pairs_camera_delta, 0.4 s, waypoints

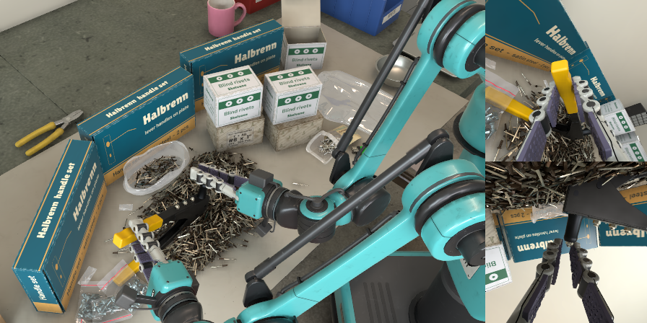R -80 23 1016, -82 -31 48, -56 30 -77, 14. L -187 131 903, -50 -56 66, 26 -83 -50, 21. Camera 870, 4 -67 -74

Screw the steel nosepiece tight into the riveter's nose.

R: position x=-1 y=+6 z=+3 | L: position x=+0 y=+0 z=+0 grip=-21
